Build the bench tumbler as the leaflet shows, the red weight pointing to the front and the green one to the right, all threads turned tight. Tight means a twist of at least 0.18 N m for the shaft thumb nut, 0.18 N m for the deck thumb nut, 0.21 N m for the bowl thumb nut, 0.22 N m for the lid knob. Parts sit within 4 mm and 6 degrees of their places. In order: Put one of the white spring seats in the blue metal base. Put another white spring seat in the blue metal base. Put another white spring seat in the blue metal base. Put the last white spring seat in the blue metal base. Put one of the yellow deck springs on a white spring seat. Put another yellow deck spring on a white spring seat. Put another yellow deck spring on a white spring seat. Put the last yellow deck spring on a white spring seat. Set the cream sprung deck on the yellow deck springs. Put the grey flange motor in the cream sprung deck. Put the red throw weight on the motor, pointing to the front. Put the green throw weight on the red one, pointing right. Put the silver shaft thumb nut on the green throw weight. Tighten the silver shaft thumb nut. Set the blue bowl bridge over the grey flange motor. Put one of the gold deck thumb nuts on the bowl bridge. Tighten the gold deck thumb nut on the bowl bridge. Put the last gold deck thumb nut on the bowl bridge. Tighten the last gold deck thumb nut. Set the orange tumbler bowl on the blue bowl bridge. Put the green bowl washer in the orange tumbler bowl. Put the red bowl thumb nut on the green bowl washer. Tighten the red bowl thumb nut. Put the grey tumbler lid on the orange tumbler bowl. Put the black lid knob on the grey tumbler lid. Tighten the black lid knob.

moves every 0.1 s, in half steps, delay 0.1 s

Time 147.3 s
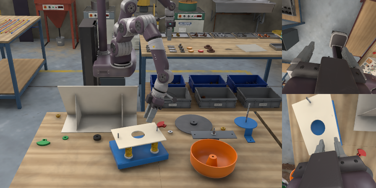C526 R515683553467593485476507597035e509578600 L555644778501600500505500400094e501549758

R605484509500510478500
R610488509501510476500
R611492510501510476500
R608496510503508475500
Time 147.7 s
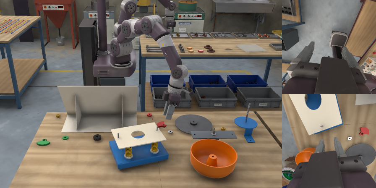C526 R540680555481597487485510598035e516579603 L555644778501600500505500400094e501549758

R610500509503508472500
R610506509505506471500
R610510509505506471500
R611512510505504471500
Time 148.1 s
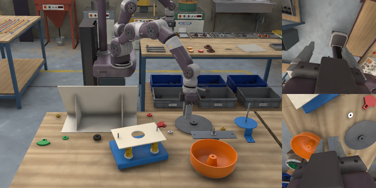C526 R564681557500600491492509599035e523584603 L555644778501600500505500400094e501549758

R611516510507502470500
R608520510508502469500
R595526508509502473500
R578530507507500477500
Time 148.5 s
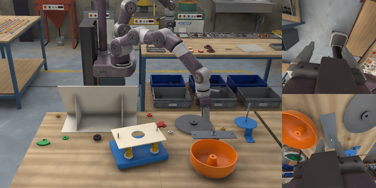C526 R589685559521598497496504600035e530595602 L555644778501600500505500400094e501549758

R551528506504500483500
R524522504502500489500
R508514502
R503508501
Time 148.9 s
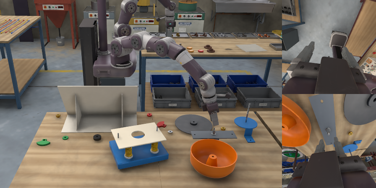C526 R598691560530595500496501600035e534606601 L555644778501600500505500400094e501549758

R501504502
hold
hold
hold
R498528501
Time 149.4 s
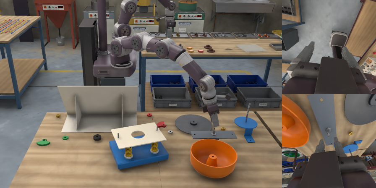C526 R599692560531595500496501600035e534608601 L555644778501600500505500400094e501549758

R501554502
R499554503
R498540501
R498524501
